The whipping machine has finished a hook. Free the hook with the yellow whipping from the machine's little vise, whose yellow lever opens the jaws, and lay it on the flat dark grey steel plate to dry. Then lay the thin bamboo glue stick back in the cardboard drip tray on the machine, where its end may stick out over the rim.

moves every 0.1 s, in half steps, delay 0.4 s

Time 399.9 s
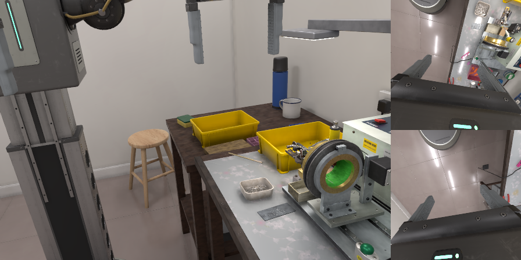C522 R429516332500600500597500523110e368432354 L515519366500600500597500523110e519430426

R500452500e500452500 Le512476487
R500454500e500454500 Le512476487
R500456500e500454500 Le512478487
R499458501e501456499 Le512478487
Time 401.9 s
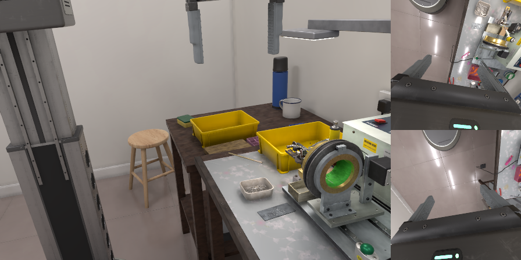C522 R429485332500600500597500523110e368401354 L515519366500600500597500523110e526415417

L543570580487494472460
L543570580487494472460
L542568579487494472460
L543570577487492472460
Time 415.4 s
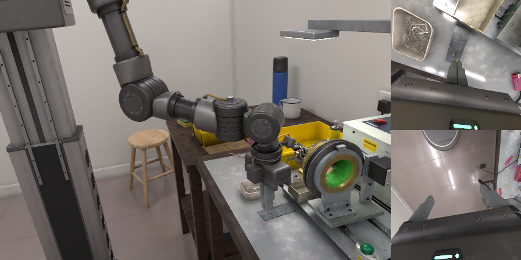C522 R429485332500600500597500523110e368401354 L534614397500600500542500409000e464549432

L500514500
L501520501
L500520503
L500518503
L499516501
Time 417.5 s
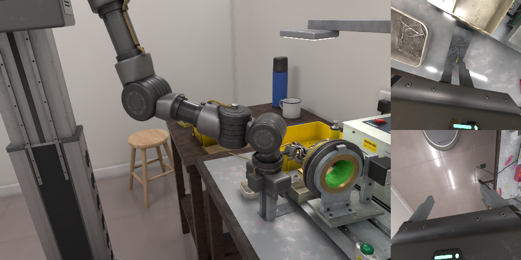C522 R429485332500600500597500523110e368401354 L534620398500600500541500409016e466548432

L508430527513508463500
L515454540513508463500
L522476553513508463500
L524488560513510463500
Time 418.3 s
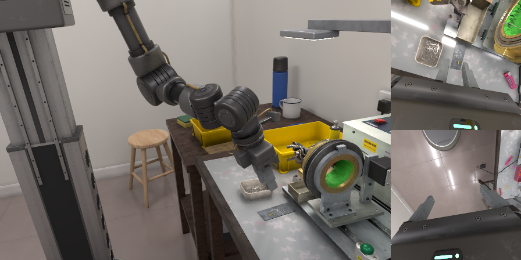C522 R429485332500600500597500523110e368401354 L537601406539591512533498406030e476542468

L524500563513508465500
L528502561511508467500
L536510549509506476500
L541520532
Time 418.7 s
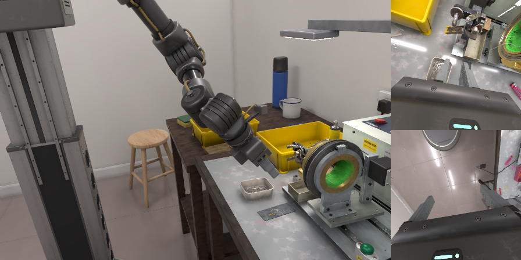C522 R429485333500600500597500523110e368401354 L542599418562577516527498404030e500525478

L538528521503500497500
L533522514
L520502508
L509480502
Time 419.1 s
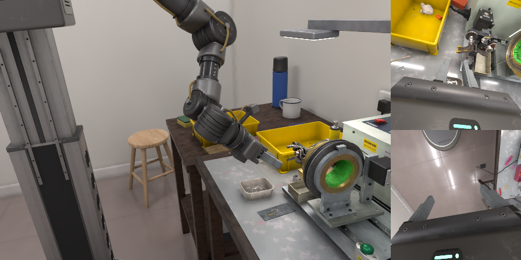C522 R429485332500600500597500523110e368401354 L549600429577562517522499403030e511517473

L501468499
L501466499
L501478499
hold
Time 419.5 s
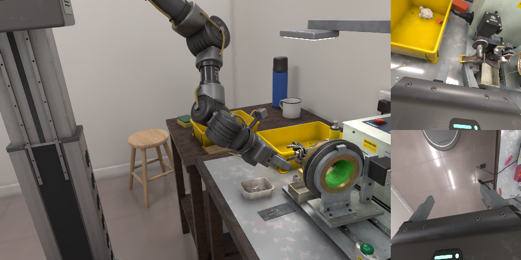C522 R429485333500600500597500523110e368401354 L555603432577562518523500403030e509518476

hold
L471498496
L446498494500502500500
L430502512502510504500
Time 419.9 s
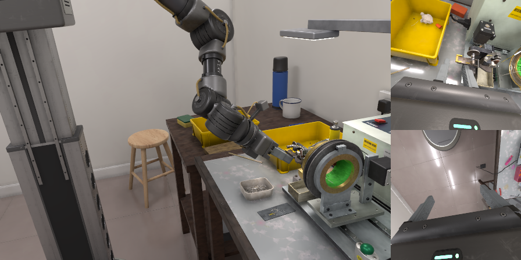C522 R429485332500600500597500523110e368401354 L555598431577562517522500403030e511515477

L432506536505520510500
L443512562505530515500
L459514574504536517500
L467516581505538518500
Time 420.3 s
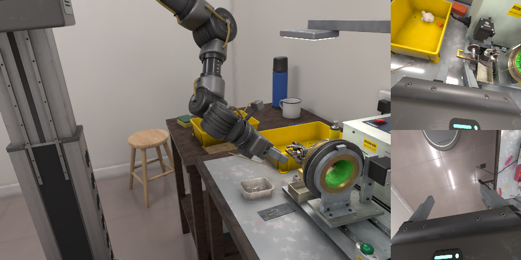C522 R429485332500600500597500523110e368401354 L548598431577562516521500402030e516512472

L469514578505538518500
L466514575505538518500
L469514575505540518500
L471514576505540518500
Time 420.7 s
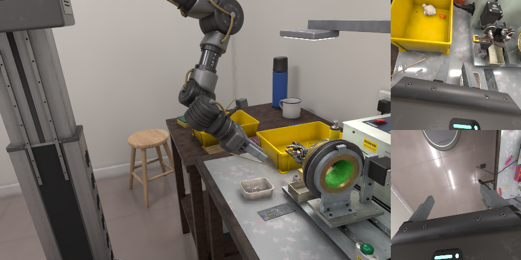C522 R429485332500600500597500523110e368401354 L538600442573569503501504400030e519503479

L471514576505538518500
L469514578505538518500
L469514578505538518500
L471514576505538518500
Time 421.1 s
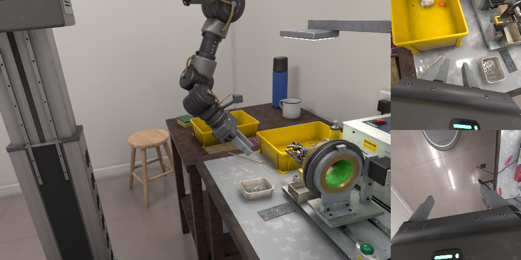C522 R429485332500600500597500523110e368401354 L532603457562577488474506404030e521494484

L471514573504536517500
L476512562503530514500
L481508548503522511500
L490504526502514507500
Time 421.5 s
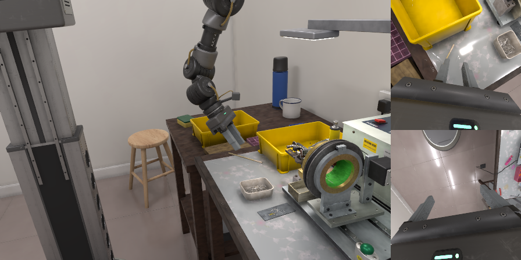C522 R429485333500600500597500523110e368401354 L527606472548585476449504414030e521490488

L495502512
hold
hold
hold
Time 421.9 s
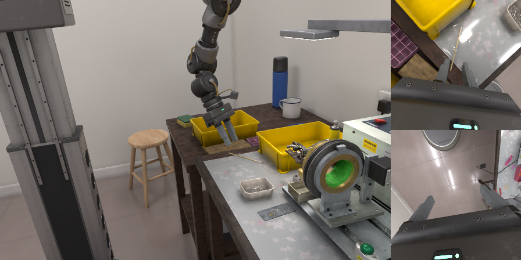C522 R429485333500600500597500523110e368401354 L522608484534589470434500425030e520490490

hold
L504516496
L508532494
L510542495
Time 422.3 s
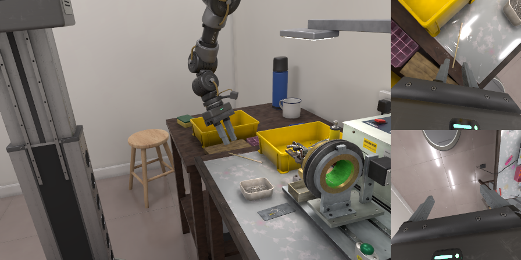C522 R429485332500600500597500523110e368401354 L522608484533589469433500426030e519490490

L508538497
L504530498
L501522499
L499518499
L500516500
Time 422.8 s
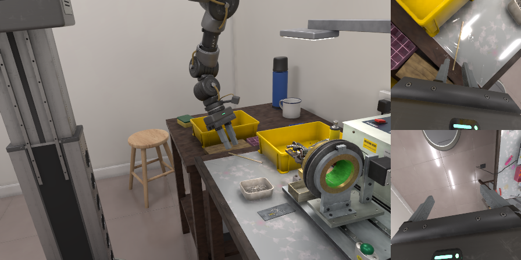C522 R429485332500600500597500523110e368401354 L523614484533589469433500426030e517495491

L500512500
hold
hold
hold
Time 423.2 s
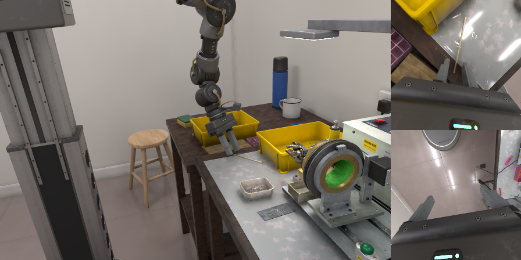C522 R429485332500600500597500523110e368401354 L524619483533589469433500426030e515498491

L500506500500500500470
hold
hold
L501506501503500500500
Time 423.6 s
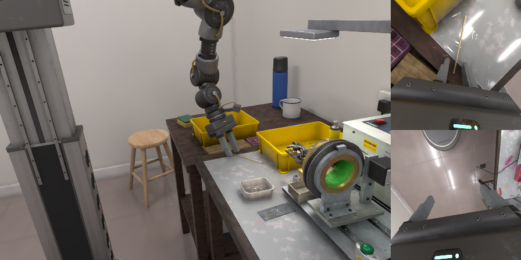C522 R429485332500600500597500523110e368401354 L524619483533589469433500426030e514498491

hold
hold
hold
hold
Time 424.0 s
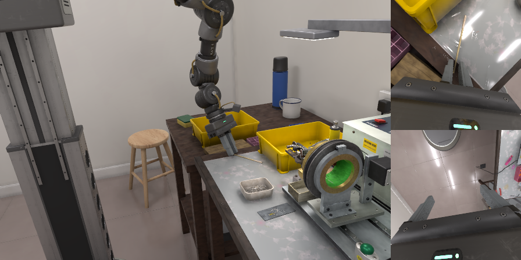C522 R429485332500600500597500523110e368401354 L524619484534589469433500426003e514499492

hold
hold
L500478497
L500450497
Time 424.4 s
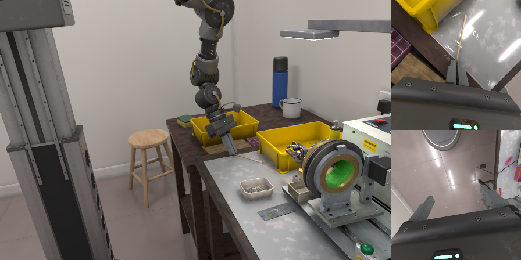C522 R429485332500600500597500523110e368401354 L524619484534589470433500426002e514498491

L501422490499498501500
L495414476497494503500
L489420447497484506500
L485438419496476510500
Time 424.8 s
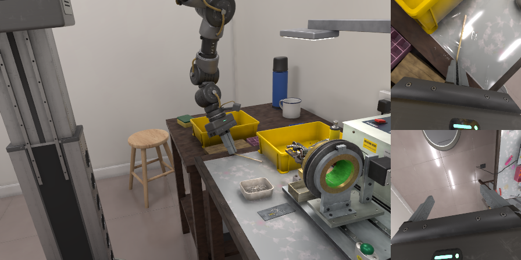C522 R429485333500600500597500523110e368401354 L524615483533589470433500426002e517495491

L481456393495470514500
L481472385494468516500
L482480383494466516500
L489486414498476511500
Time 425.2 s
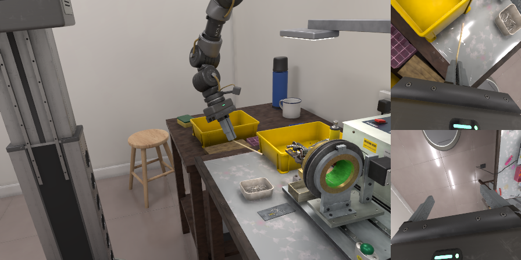C522 R429485333500600500597500523110e368401354 L522600474533590472440497420004e526482484

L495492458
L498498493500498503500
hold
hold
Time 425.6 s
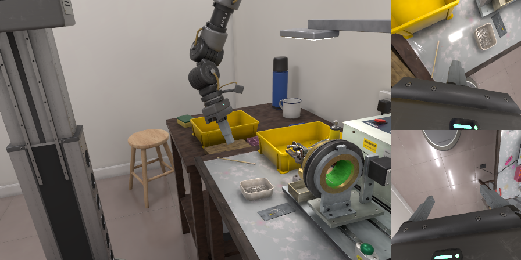C522 R429485332500600500597500523110e368401354 L519596453530592475459489410000e532477475

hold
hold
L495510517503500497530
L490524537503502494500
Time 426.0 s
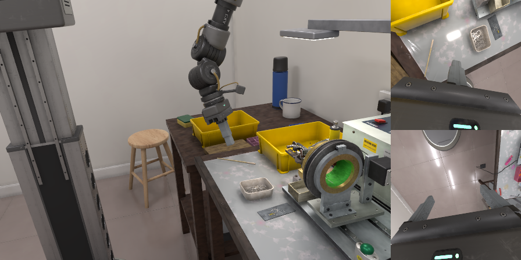C522 R429485333500600500597500523110e368401354 L519595452529592475460488409000e532476474

L483540563504504490500
L481550577505506488500
L480556587507506487500
L481552580505504486500
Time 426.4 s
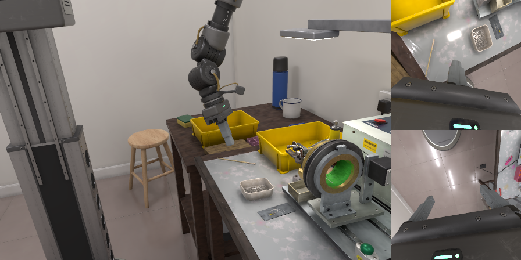C522 R429485332500600500597500523110e368401354 L518597455530592476459490409005e531479476

L483542566505504488500
L488530546504502493500
L494516524
L498508509501500499500
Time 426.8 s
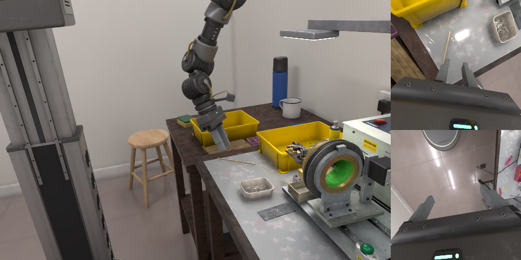C522 R429485333500600500597500523110e368401354 L515608471537590478455497411030e521490487

hold
L500500500
hold
hold
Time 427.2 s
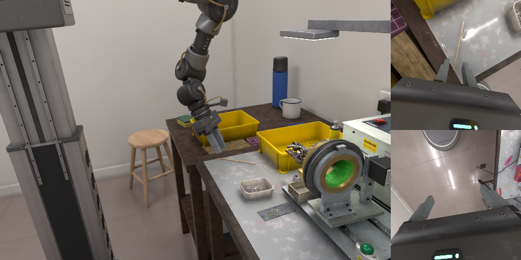C522 R429485332500600500597500523110e368401354 L513612477540589479454500411030e517495491

hold
L501514499
L501528499
L500532497
L500526500
L500522500
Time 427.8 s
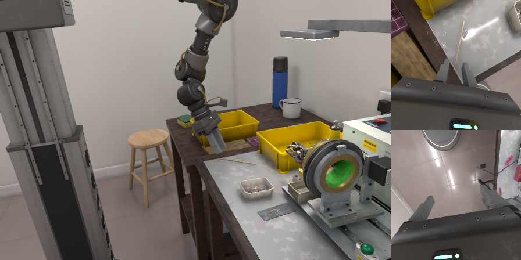C522 R429485332500600500597500523110e368401354 L513613477540589480454500411030e517495491

L500518500
L499512499
hold
hold
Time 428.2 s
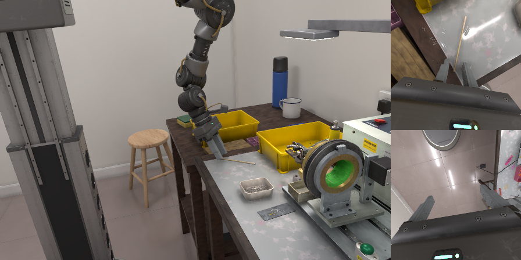C522 R429485332500600500597500523110e368401354 L514618477540589479454500411030e514500491

hold
L499506501500500500470
hold
hold
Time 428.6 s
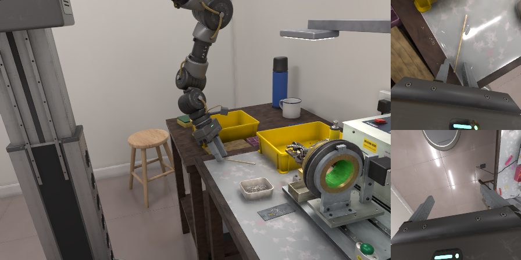C522 R429485332500600500597500523110e368401354 L514619477540589479454500411030e513500491

hold
L498506496
hold
hold
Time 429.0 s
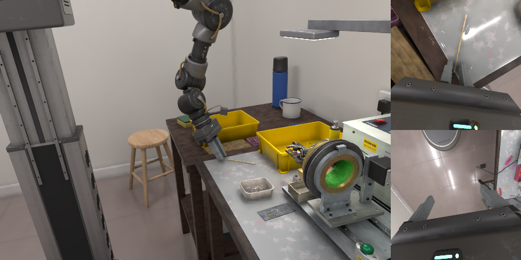C522 R429485332500600500597500523110e368401354 L514619477541589479454500411003e513500492

hold
hold
L499482499
L500456497
L502428491
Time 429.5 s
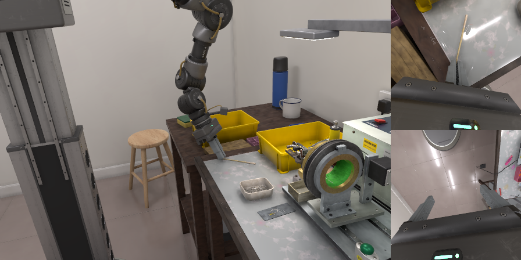C522 R429485332500600500597500523110e368401354 L514619477541589479454500411003e513501492

L503418479499496501500
L507422454497490506500
L511436429495484509500
L516458406495478512500
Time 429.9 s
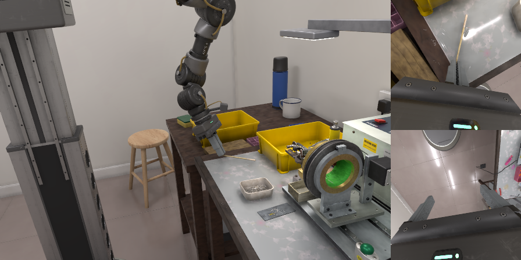C522 R429485333500600500597500523110e368401354 L514612476540589479454500411003e517495491

L519476393493476513500
L521484389493476513500
L519486387492474514500
L518486389494474516500
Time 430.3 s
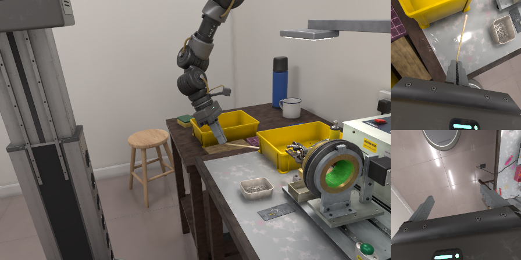C522 R429485333500600500597500523110e368401354 L516599464538591481464496407003e526484483

L518486389494474516500
L518484389495474514500
L518484389495474514500
L519486390493474513500
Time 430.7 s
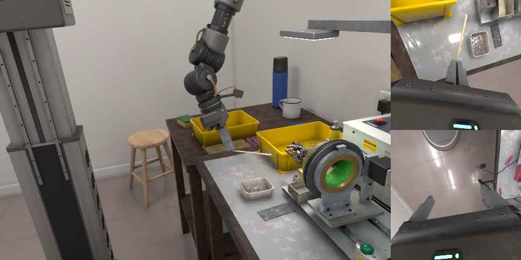C522 R429485332500600500597500523110e368401354 L519597442533593482481488403003e532478472

L521488394493476513500
L526494407495478512500
L536500425496480510500
L548512457499488507500
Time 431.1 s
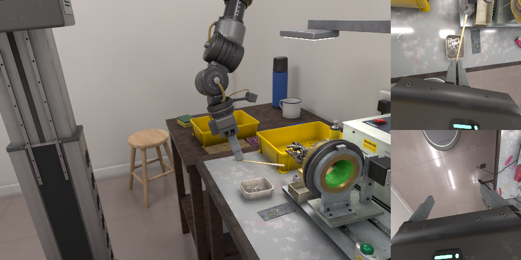C522 R429485332500600500597500523110e368401354 L523594420527595483500483402003e534478465

L556522486499494504500
L554526506
L546522512
L529512510
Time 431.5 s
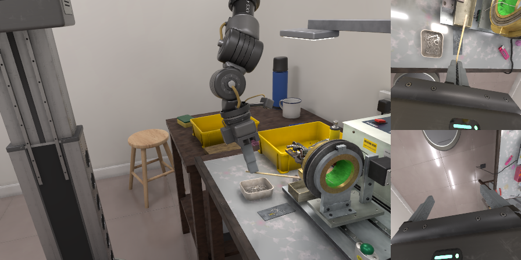C522 R429485332500600500597500523110e368401354 L530594404522596484514480403003e534484461

hold
L500500500
hold
hold
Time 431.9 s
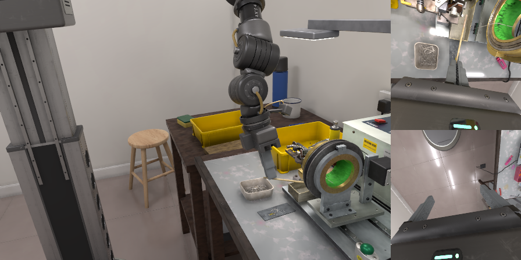C522 R429485333500600500597500523110e368401354 L539598406522596483515480403003e533485461

hold
L510508504
L520516505
L524520506
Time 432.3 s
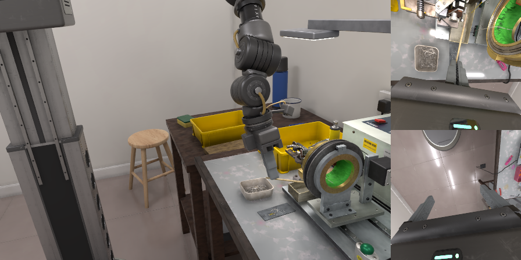C522 R429485332500600500597500523110e368401354 L540598406522596484514480403003e533485461

L521520503
L514518502
L506516503
L501510501
hold
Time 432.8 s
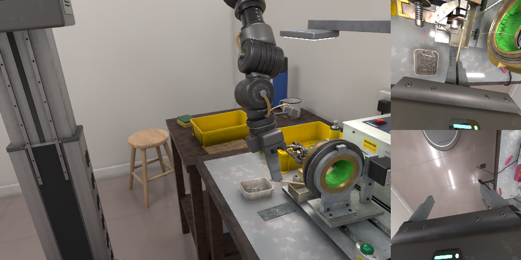C522 R429485332500600500597500523110e368401354 L543601407522596483515480403003e532488461

hold
hold
L500500500500500500538
hold
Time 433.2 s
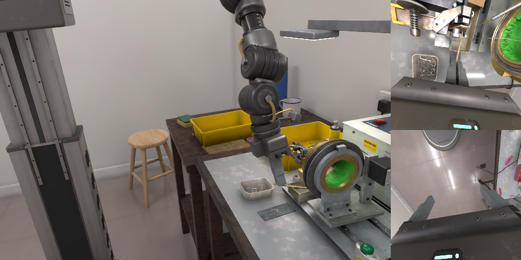C522 R429485332500600500597500523110e368401354 L545604407522596483514480403003e532490461

hold
hold
hold
hold
hold
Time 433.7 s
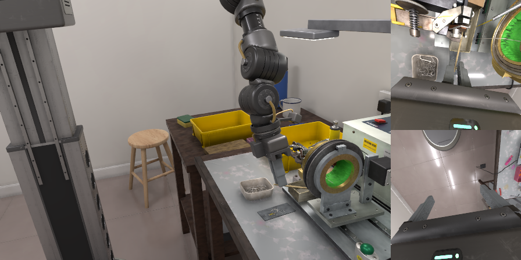C522 R429485332500600500597500523110e368401354 L545604407522596483514480403024e532490461

hold
L496488502
L490466505
L482446508
L473436508
L459428506
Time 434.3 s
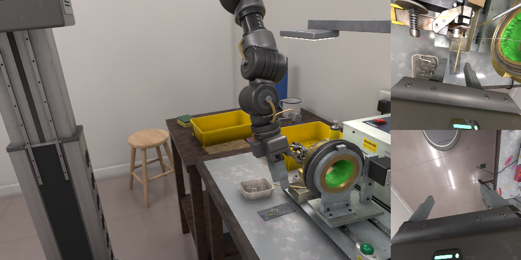C522 R429485332500600500597500523110e368401354 L545604407522596483514480403041e532489461

L443422502
L438424500
L446440500
L465460500
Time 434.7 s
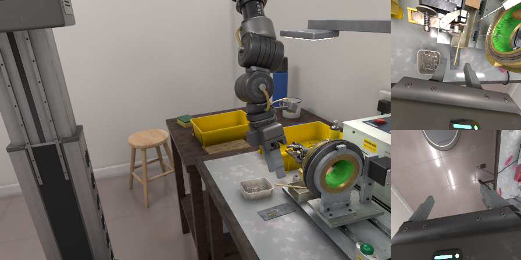C522 R429485332500600500597500523110e368401354 L541593408522596483514480403041e535477462

L483482501
hold
hold
hold
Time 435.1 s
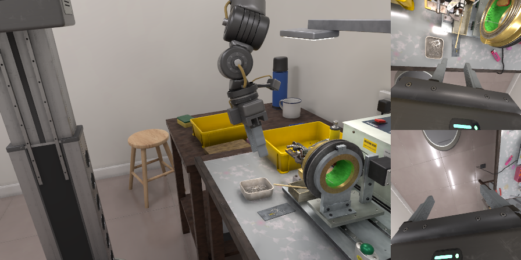C522 R429485332500600500597500523110e368401354 L530580408522596483514480403041e537468460

hold
hold
hold
L500500500
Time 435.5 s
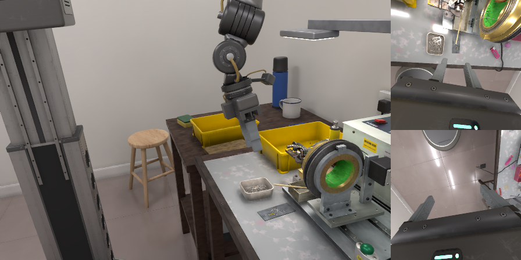C522 R429485332500600500597500523110e368401354 L529579408522596483514480403041e537468460

hold
hold
hold
hold
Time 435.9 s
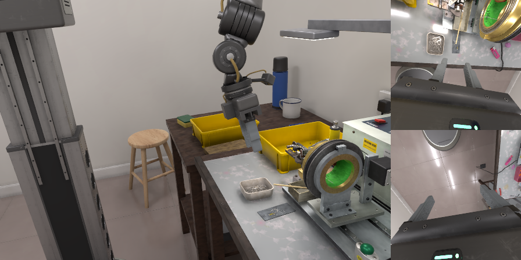C522 R429485332500600500597500523110e368401354 L529579408522596483514480403041e537468460

hold
hold
hold
hold
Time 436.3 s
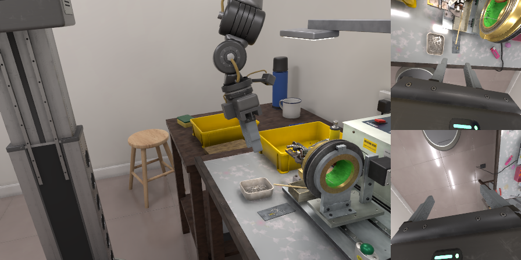C522 R429485332500600500597500523110e368401354 L529579408522596483514480403041e537468460

hold
hold
hold
hold
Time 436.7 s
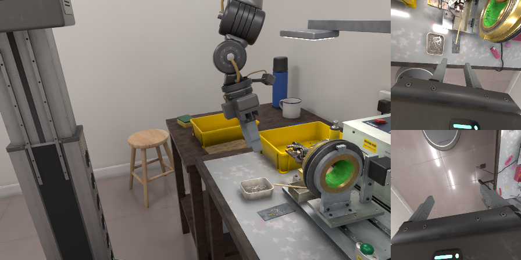C522 R429485332500600500597500523110e368401354 L529579408522596483514480403041e537468460

done
